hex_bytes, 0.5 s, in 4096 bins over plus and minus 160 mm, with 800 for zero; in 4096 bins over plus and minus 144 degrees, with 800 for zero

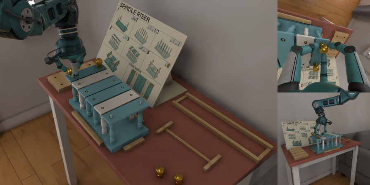R -229 597 882, -12 96 26, -38 -29 88, 33, tips 0 -25 152, 22 12 152, -22 13 152. Base. Camera 763, 1 62 78, 100 -1 0

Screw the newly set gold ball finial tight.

7F58068048038FB4C1C5C800800800800800800800800800800800800
